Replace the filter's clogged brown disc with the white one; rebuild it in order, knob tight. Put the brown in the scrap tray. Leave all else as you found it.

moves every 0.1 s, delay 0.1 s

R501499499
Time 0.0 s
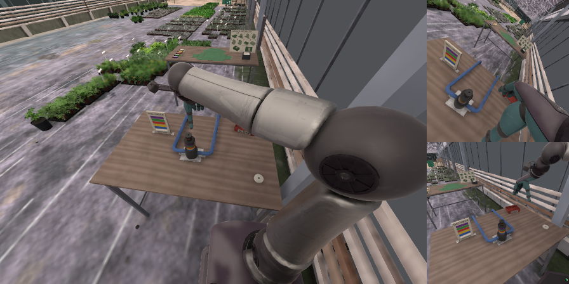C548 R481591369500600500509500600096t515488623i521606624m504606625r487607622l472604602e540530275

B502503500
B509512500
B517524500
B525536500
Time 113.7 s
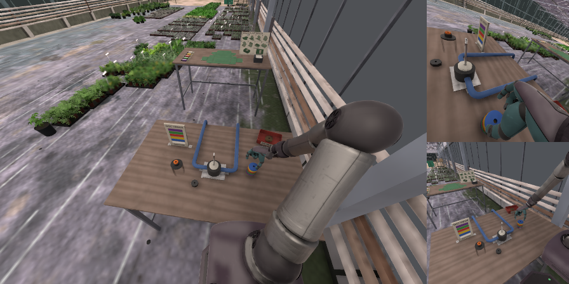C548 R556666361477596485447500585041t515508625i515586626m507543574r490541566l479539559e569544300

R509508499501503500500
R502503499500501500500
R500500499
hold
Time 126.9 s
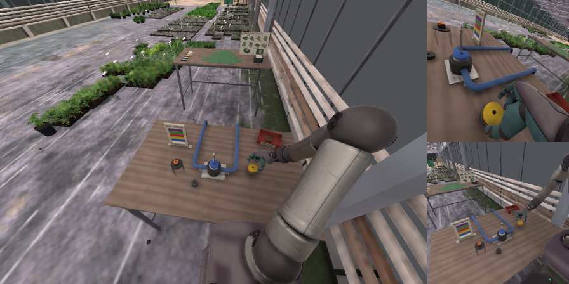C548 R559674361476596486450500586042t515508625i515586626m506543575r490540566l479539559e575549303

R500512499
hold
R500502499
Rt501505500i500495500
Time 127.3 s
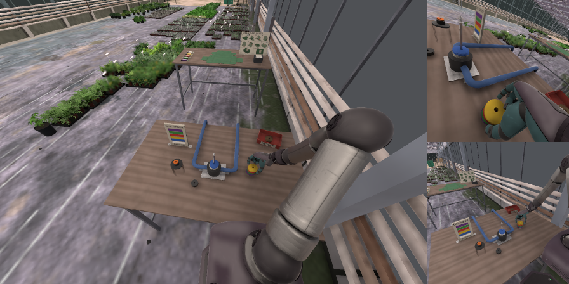C548 R559678361476596486450500586042t515508625i515586626m506543575r490540566l479539559e577552305

Rt501511500i500489500
Rt500511500
Rt500510500
Rt500501499i500496499m500500499
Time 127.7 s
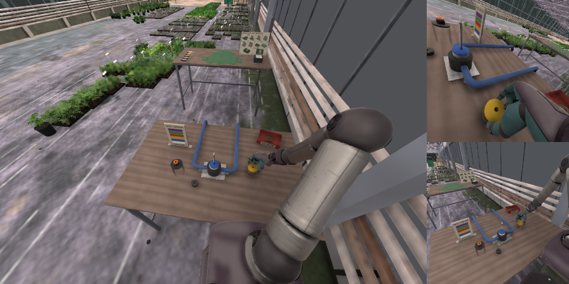C548 R559678361476596486450500586031t515515625i515579626m506543575r490540566l479539559e577552306

Rt501507499i501489498m500500497r500501498l500501498
Rt501513498i502482497r500500497l500500497
Rt501516497m500500497
Rt501519497i502483497m500500497r500500497l501500498
Rm500500497r500500497l501501498
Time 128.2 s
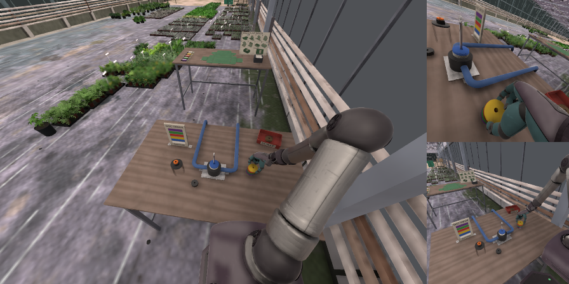C548 R559678361476596486450500586031t515514624i515576625m506544572r490540563l479539557e577552306

Ri502482497m500500497l501501498
Rm500500497r500500497l500500498
hold
Rm500500497r500501497l500500498
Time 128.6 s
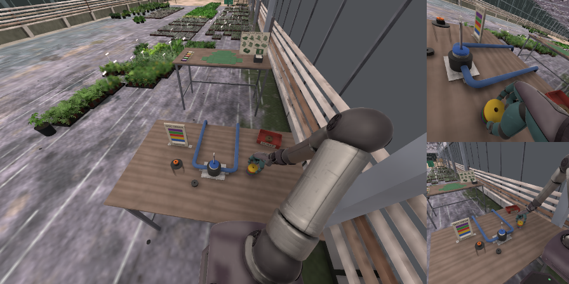C548 R559678361476596486450500586030t515515624i516576625m506544567r490540560l479540554e577552306

hold
R500495499t501519497m500500497l500501498
R500489499
R496477499501498500500m500501498r499501499l500501499
R489465500500494500500
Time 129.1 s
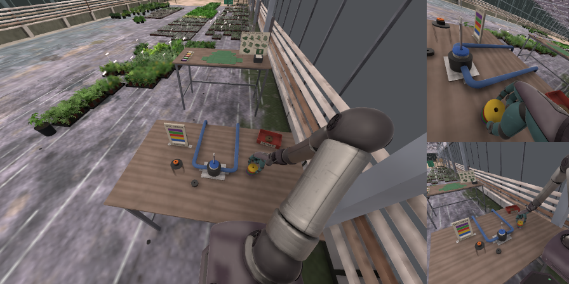C548 R559677361476596486450500586030t515515624i516576625m506544564r491541557l479541552e577551305

R479455500500490500500
R467451501500487500500r500502499l500501499
R457452501500486500500e468477481
R449456501500486500500e470481482
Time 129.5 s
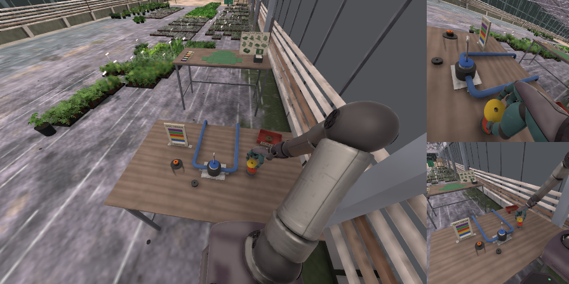C548 R553665361477596484442500582031t515515624i516576625m506545563r490542556l478541551e568544300

R445460501500486500500e472484485
R442464502500485500500e474487488
R440467502500485500500e476490491
R438469502500485500500
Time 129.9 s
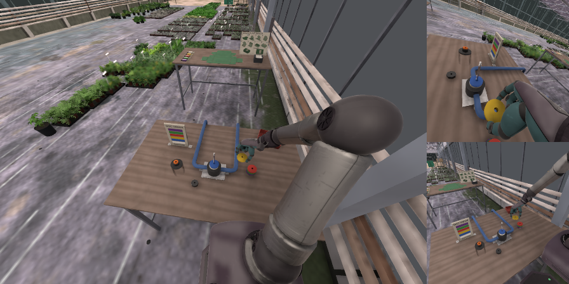C548 R537652362481596481430500572031t515515624i516576625m506545563r490543556l478542550e559538295

R437472502500486500500
R436476501500486500500
R440482501500487501500
R448489501500489501500
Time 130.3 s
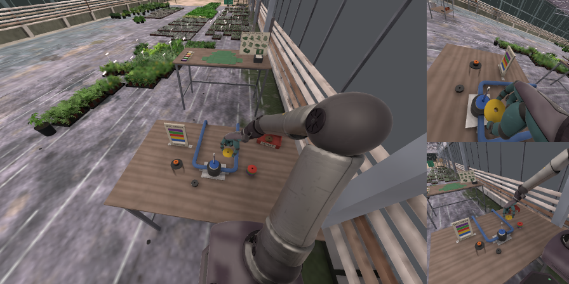C548 R517643363484596478419500559031t515515624i516576625m506545563r490543556l478542550e552536294

R462498500500492501500
R477506499500494500500
R489508499
R496506499
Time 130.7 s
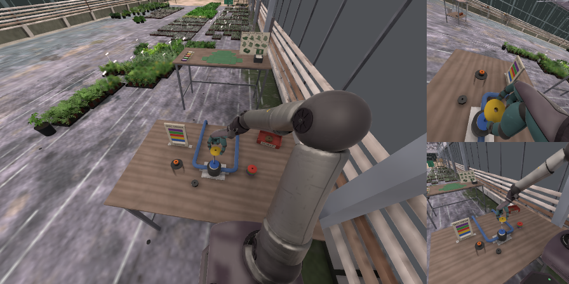C548 R503641363486596476414500550031t515515624i516576625m506545563r490543556l478542550e548537296

hold
hold
hold
hold
hold
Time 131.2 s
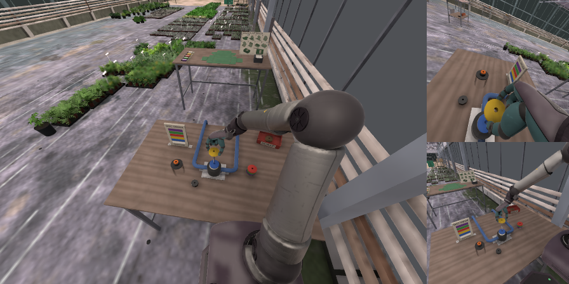C548 R502643363487596476413500549031t515515624i516576625m506545563r490543556l478542550e548538298

hold
hold
hold
R502499499
Rt502519497i501483497
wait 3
R501503499
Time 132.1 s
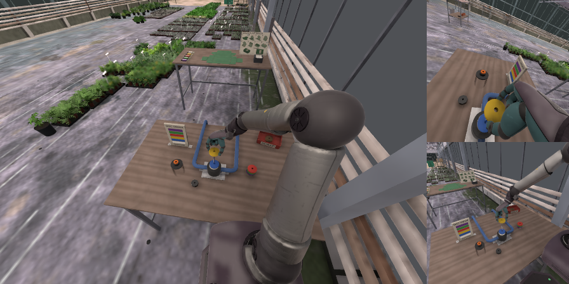C548 R502643363487596476413500549031t516515624i515576625m506545563r490543556l478542550e548538298

R501507499
R501510499e506505507
R501513499e506506509
R502521499
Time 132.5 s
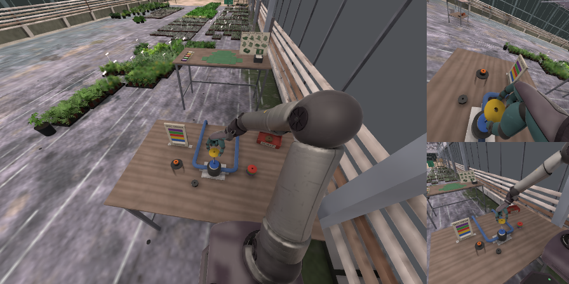C548 R502644363487596476413500549031t516515624i515576625m506545563r490543556l478542550e548539299

R501531499
R501541499
R501545499
R501543499
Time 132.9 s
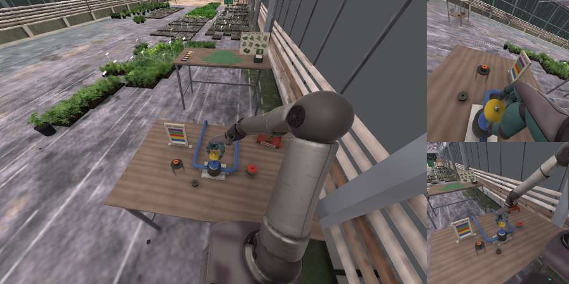C548 R502653364487596476413500549031t516515624i515577625m506545563r490543556l478542550e550542305

R501538499
R501528499e509516519
R501519499
R501510499
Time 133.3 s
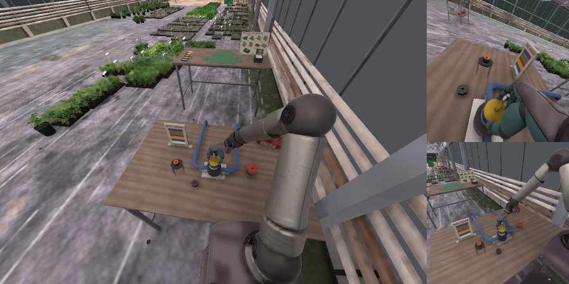C548 R502666363487596476413500549031t516515624i515577625m506545563r490543556l478542550e552548313

hold
hold
hold
Rt500518497i502482496
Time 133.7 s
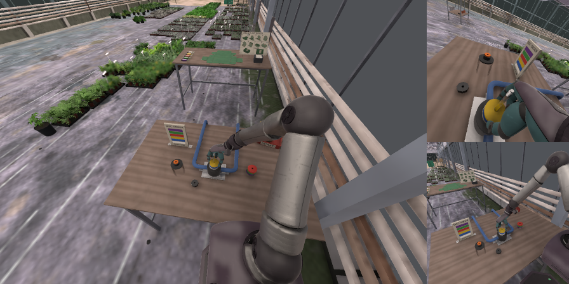C548 R502669363487596476413500549031t516515624i515577625m506545563r490543556l478542550e553550315

hold
Rt500509499i501491499
R501500499501499501500t501500500i500500501
Rt500498500i500503500
R500500498500500500500t500496500i500504500
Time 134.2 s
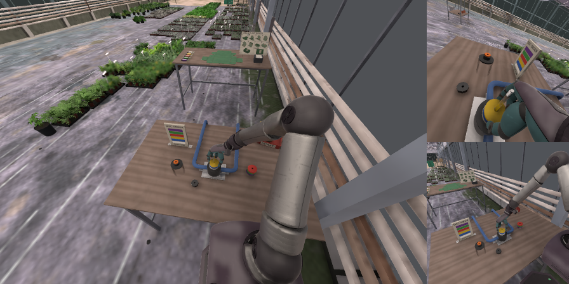C548 R502669364487596476413500549032t516514624i515578626m506545563r490543556l478542550e554550315

R500499498t499491500i500510499m500499503r500498502l500499502
R500498499m500499507r500499504l500499503
R501493499t499495500i500506500m500499509r500498507l501498506
R501485499t499499500i500501500l501499503
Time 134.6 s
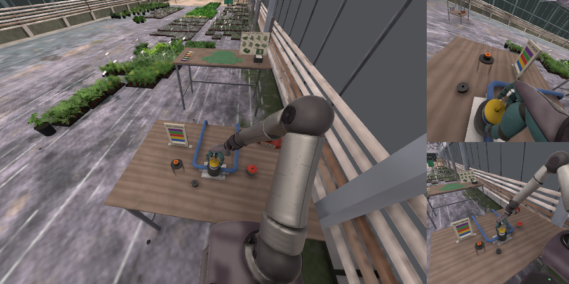C548 R502669363487596476413500549043t516507624i515586625m506544566r490542558l478541552e554550315

R501473499m500500504r500500504l500500502
R500460499t500501500m500500503r500500502l500500502
R500450499r500500502
R500444499
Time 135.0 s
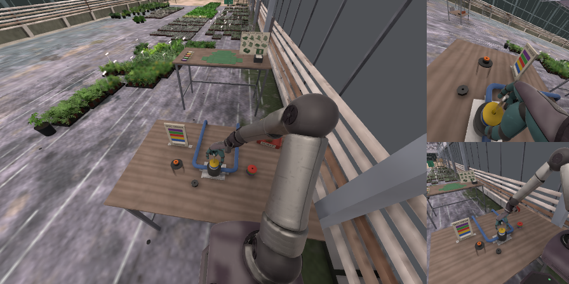C548 R502662363487596476413500549045t515505624i515587625m506543573r490541563l478540556e552546310

R503444498500501500500r500500502l500500502e494478465
R505448498500503500500r500499501
R515460498500505500500t500503500i500496500l501499502
R527475498500507500500t500508500i500491500m500500498r500500499l501499499
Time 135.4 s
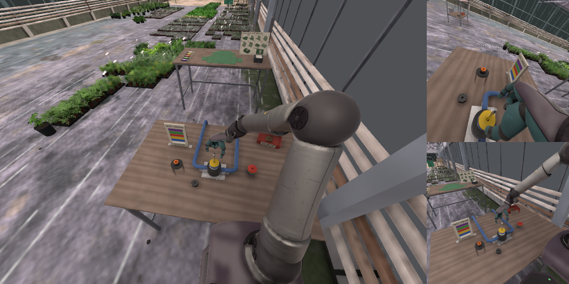C548 R503645363487596477413500550044t515506624i515587625m506543574r490541566l478540559e549539299

R541493497500510501500t500503500i500496500m500501500r500500501l501499500
R554509497500512501500t500499500i500502500r500500501
R561522496500514500500i500505500m500500501r500500501l500500501
R564530496500514500500
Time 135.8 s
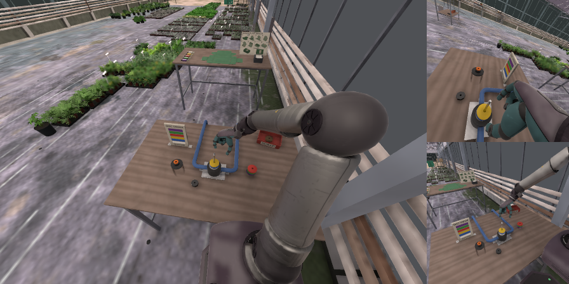C548 R511639363485596478418500557037t515511624i515581625m506544574r490540566l479539559e550536293

R563536495500515500500e525509510
R562540495500515500500e529512513
R560543495500515500500e532515515
R558545495500515500500e533518517
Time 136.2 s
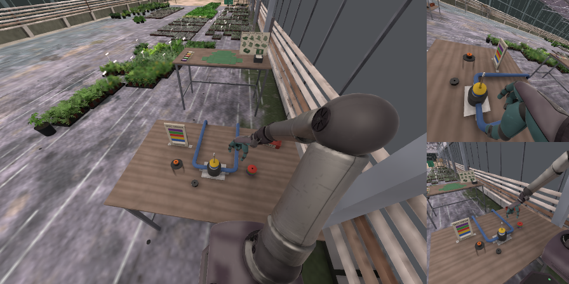C548 R533651362480596481429499571042t515508624i515586625m506544574r490540566l479539559e557538295

R555546496500515499500e535521518
R551546496500514499500
R542542496500512499500
R531535497500510500500
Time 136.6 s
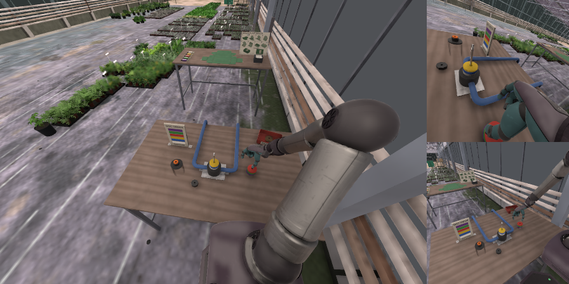C548 R550665361477596484442500581042t515508624i515586625m506544574r490540566l479539559e568544301

R518524498
R509513498
hold
R501501499500501499500
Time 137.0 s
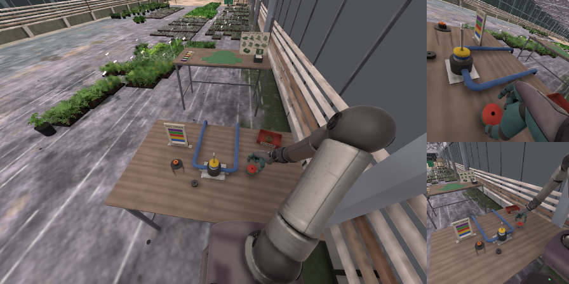C548 R558675361476596486449500586042t515508624i515586625m506544574r490540566l479539559e575550304

hold
hold
hold
hold
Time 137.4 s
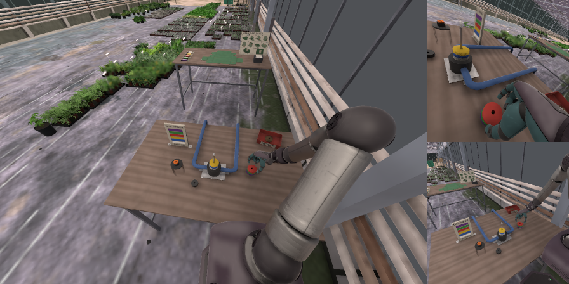C548 R559675361477596486450500586042t515508624i515586625m506544574r490540566l479539559e575550304

hold
hold
R499500499
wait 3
R499505499
R499511499
R499515499
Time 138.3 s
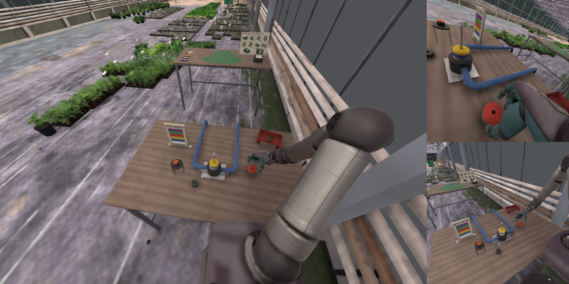C548 R558676361477596486450500586042t515508624i515586625m506544574r490540566l479539559e575550305

R499516499
R500512499
R500507499
hold
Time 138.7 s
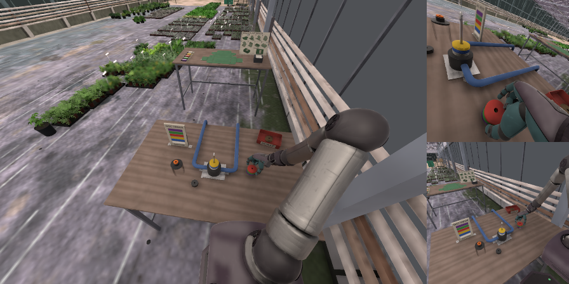C548 R558681361476596486450500586042t515508624i515586625m506544574r490540566l479539559e578553307

Rt500506500i500494500
Rt500512500i500487500
Rt500512500
Rt500500499i500499500
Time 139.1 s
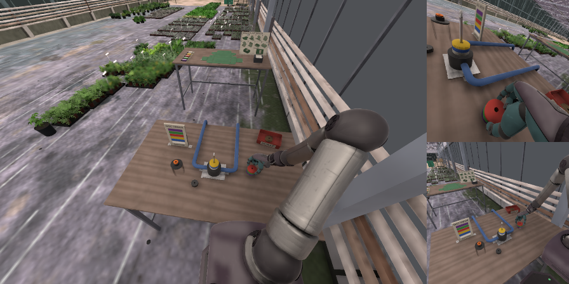C548 R558681361477596486450500586032t515514625i515578625m506544574r490540566l479539559e578554307

Rt500505499i501494499m500500499r500500499l500500499
Rt501512498i502488498m500500497r500500497l500500497
Rt501517498i502484497l501500497
Ri501485498m500500497r500500497
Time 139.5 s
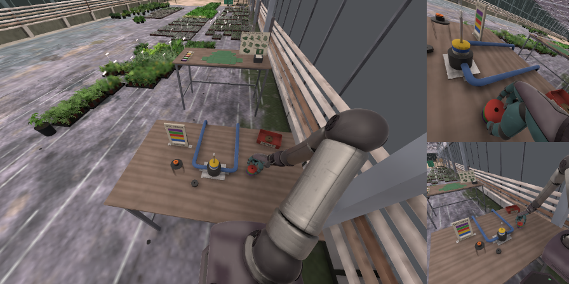C548 R558681361477596486450500586031t515514624i516577625m506544572r490540564l479539558e578554307

Rt501518497i501483497m500500497r500500497l501501497
Rm500500497
Ri502482497m500500497r500500497
Rm500500497r500500497l500500498
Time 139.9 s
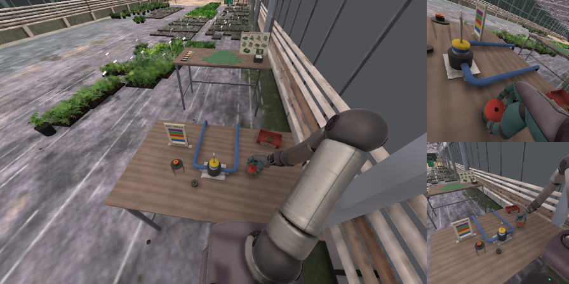C548 R558681361477596486450500586030t515515624i515577625m507544569r490540561l479540554e578554307

hold
R500495499m500500497r500501497l500500498
R500488499
R495477499500497500500
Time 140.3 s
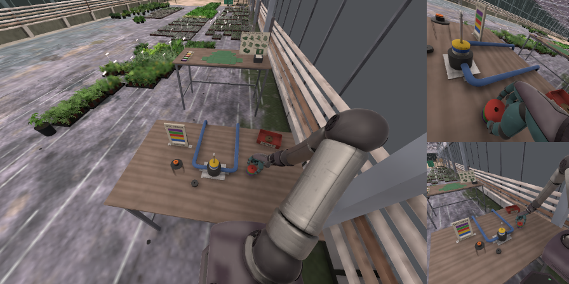C548 R558681361476596486450500586030t515515624i515577625m507544565r491541558l479540552e578554307

R486466500500494500500m500501498r499501499l500501499e480480486
R474458501500490500500
R462453501500488500500
R454452501500486500500r500501499l500501499
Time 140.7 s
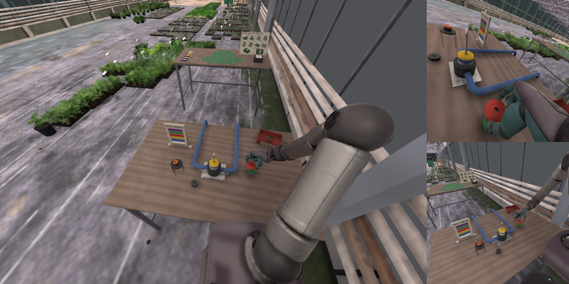C548 R553670361478596485444500583030t515515624i515577625m507545563r490542557l479541551e572548303

R449454501500486501500
R446456501500486501500
R444458501500486501500
R442460501500485500500
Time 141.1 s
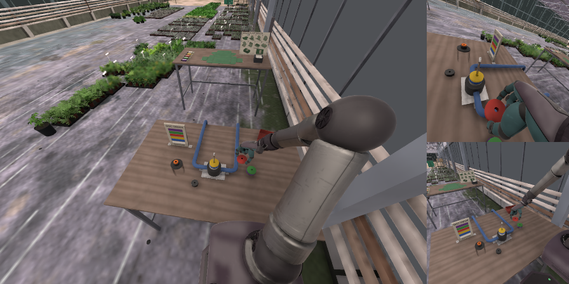C548 R537656362480596481432500573030t515515624i515577625m507545563r490542556l478542550e561540298

R441462502500485500500e478490489
R439465501500485500500
R439468502500486500500
R443476501500487501500
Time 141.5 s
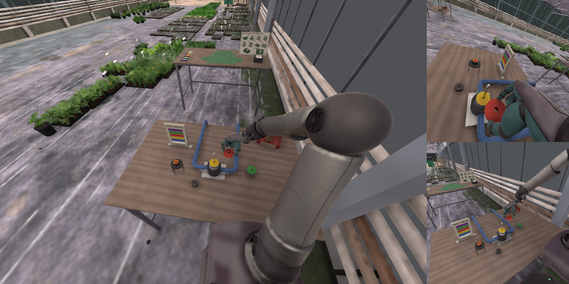C548 R519644363484596478421500561030t515515624i515577625m507545563r490542556l478542550e553537294

R451486501500489501500
R464498500500492501500
R478508499500495500500
R490511499500497500500
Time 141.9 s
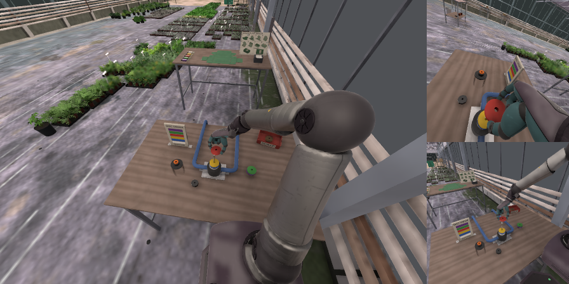C548 R503640363486596476414500551030t515515624i515577625m507545563r490542556l478542550e548537295

hold
hold
hold
R501500499
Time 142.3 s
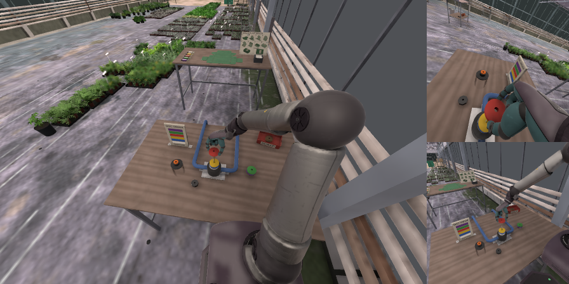C548 R502642363486596476413500549030t515515624i515577625m507545563r490542556l478542550e548538298

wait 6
R502499499
hold
hold
R502502499
R502506499
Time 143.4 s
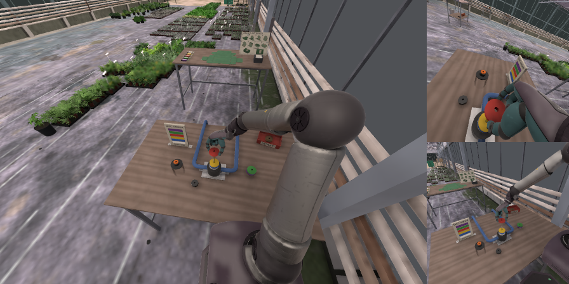C548 R502643363486596476413500549030t515515624i515577625m507545563r490542556l478542550e548538298

R502509499
R501511499
R501518499
R501526498e508511517
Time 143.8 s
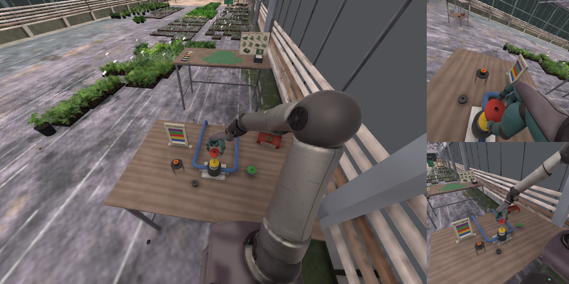C548 R502645363486596476413500549030t515515624i515577625m507545563r490542556l478542550e548539299

R501536499
R501541499
R501539499
R501533498
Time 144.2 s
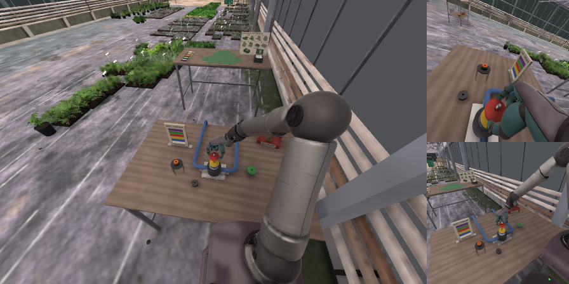C548 R502655363486596476413500549030t515516624i515577625m507545563r490542556l478542550e550543306

R501525498t502517498r500501500
R501517498
R501509499
R501504499
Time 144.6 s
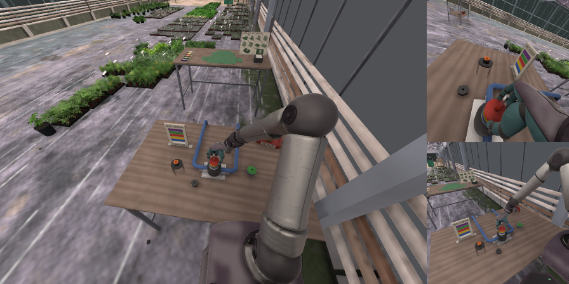C548 R502665363486596476413500549030t516515624i515577625m507545563r490543556l478542550e552548312

hold
hold
hold
R501500499501499500500t500509499i500491499
Rt499500500i500499500
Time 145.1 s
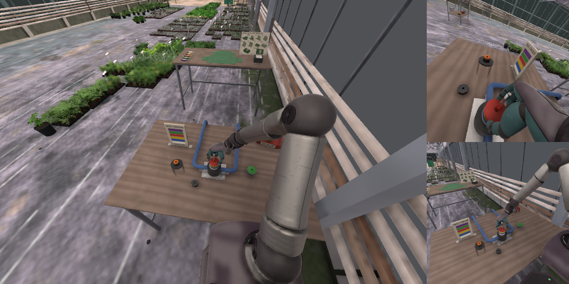C548 R502666363486596476413500549030t516515624i515577625m507545563r490543556l478542550e552548313

Rt500498500i500502500
R501499499500501500500t500496500i500504500
Rt500491500i500509500m500499503r500499502l500499501
R500496499t499492500i500509500m500500506r500500504l500499503
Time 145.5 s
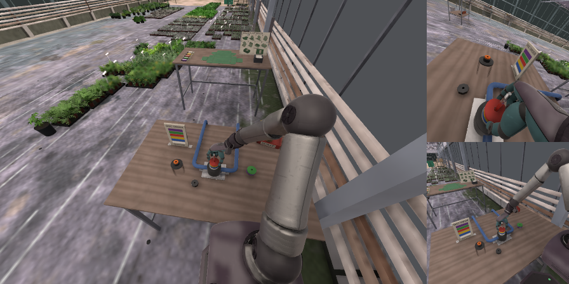C548 R502666363487596476413500549034t516513624i515580625m507545563r490543556l478542550e552548313

R500489499t499495500i500505500m500500506r500499503l501498506
R500481499m500500506r500498506
R501468499m500499505r500498505l500499502
R501456499m500499504r499500503l500500502e495481473
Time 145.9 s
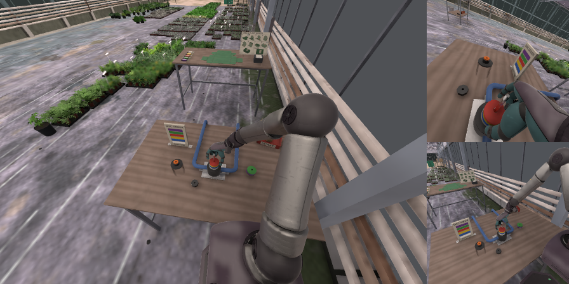C548 R502663363486596476413500550045t515506625i515588625m507544570r490542560l479539556e551547311

R501447499m500500503r500500502l500499502
R501445498r500500503l501500503
R506451498500502500500t500505500i500494500m499500500r500499502
R512461498500504500500t500502500i500498500m499500500
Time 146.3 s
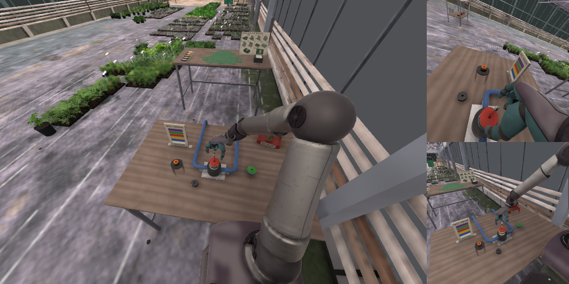C548 R502648363486596477413500550045t515506625i515588625m507544574r490541565l479539558e549540301

R526478498500507500500t500506500i500494500m500500499
R540494497500509500500t500499500i500502500m500500501
R552511496499512501500
R558523496499513501500i500503500m500500501
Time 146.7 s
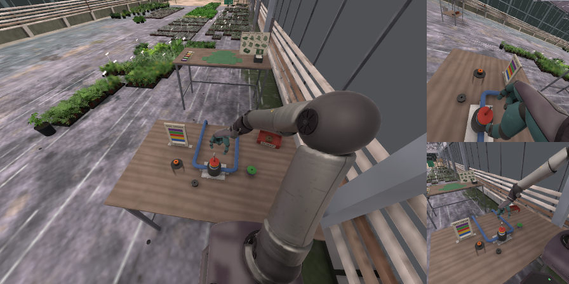C548 R509639363485596478416500555038t515510625i515583625m506544574r490540566l479539559e549536293

R561532496500514500500e523506507
R560538496500514500500e526509511
R559541495500514500500e529512514
R558543495500514500500e530515516
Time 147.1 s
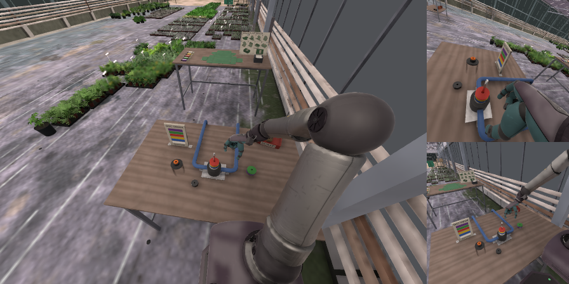C548 R527648362481596480425500567042t515508625i515586625m506543575r490540566l479539559e555537295

R556545496500515499500e533518518
R554547496500515499500e535521518
R550547496500514499500
R545546496500513500500
